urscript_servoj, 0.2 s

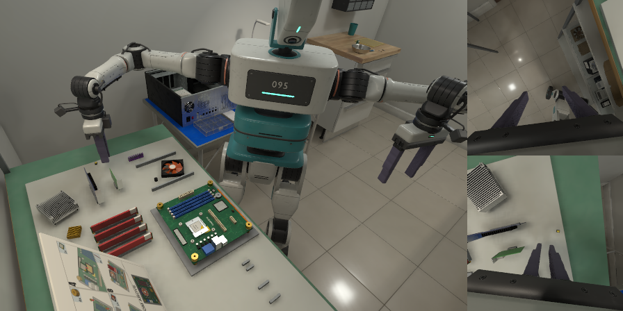R joints 104 109 -103 108 -94 91 66, 274 -558 67, 1 1 -100, -91 -41 -2, 20. L joints 121 87 -96 128 107 -108 -110, 300 368 199, 0 0 -100, 45 -89 0, 90. Torso joints 367. Base. Camera 949 -44 703, -78 -7 -63, -15 99 7
servoj([1.8164, 1.9031, -1.7957, 1.8933, -1.6331, 1.5908, 1.1518]) # right
rq_move(215) # right
servoj([2.1108, 1.5207, -1.6791, 2.2379, 1.8650, -1.8877, -1.9155]) # left
rq_move(77) # left
set_torso([0.367])
set_base([0.000, 0.000, 0.0000])

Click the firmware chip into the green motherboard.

servoj([1.7989, 1.9054, -1.7959, 1.7649, -1.6473, 1.5674, 1.0611]) # right
servoj([2.1125, 1.5191, -1.6774, 2.2363, 1.8673, -1.8906, -1.9148]) # left
set_torso([0.366])
